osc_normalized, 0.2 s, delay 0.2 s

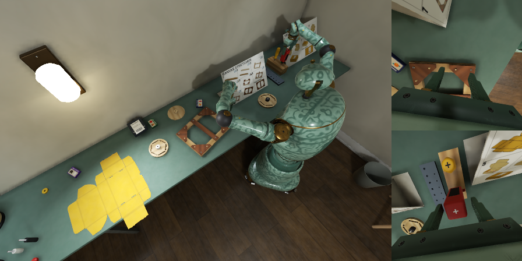R 518 -551 990, 0 0 -100, -20 -98 0, 66. L 512 189 932, 0 0 -100, -99 12 0, 56. Base. Camera 1 850 1999, 43 -29 -86, -68 -73 -9

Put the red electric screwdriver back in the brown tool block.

[-0.122, 0.138, 0.092, 0.000, 0.000, 0.000, -0.20, 0.000, 0.000, 0.000, 0.000, 0.000, 0.000, -0.08, 0.000, 0.000, 0.000]
